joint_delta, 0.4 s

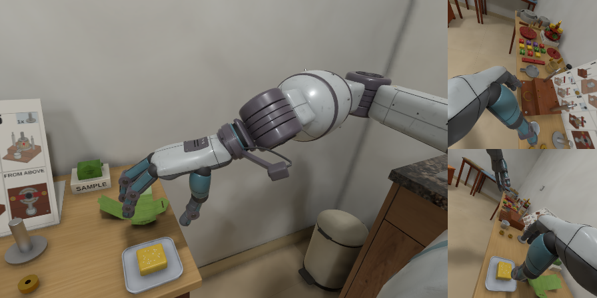R joints 128 20 -88 126 48 -52 54, 527 269 147, 16 29 -94, 36 87 33, 81, tips 22 10 154, 29 111 155, 6 111 155. L joints -10 57 82 130 67 -94 112, 457 667 220, 69 -28 -67, 0 -92 39, 119, tips 21 13 152, 30 -130 154, 6 -130 154. Torso joints 273. Camera 193 370 453, 74 -50 -45, -53 -85 8

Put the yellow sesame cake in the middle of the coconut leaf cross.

R536439426458535546354504t500497499i501499499m500497500 L500499498500499502499500i500500500m500500500 T501
